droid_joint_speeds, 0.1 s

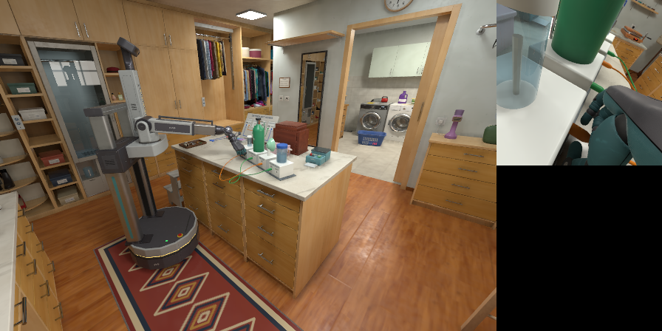R joints -1 82 143 -32 -57 81, 774 -60 914, 23 12 -97, 45 -89 -1, 10, tips 17 27 104, 17 69 105, 6 35 84, -9 31 77, -18 31 68. Torso joints 688. Base. Camera 686 -1610 1475, 7 92 -39, 100 -9 -3

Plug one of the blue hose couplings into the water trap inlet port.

[0.01, 0.07, -0.012, 0.03, -0.05, -0.05, 0.89, 0.000, 0.000, 0.000, 0.000, 0.000, 0.000, 0.000, 0.000, 0.000, 0.000, 0.000, 0.000, 0.000, 0.000, 0.000, 0.001, 0.000, 0.000, 0.00]
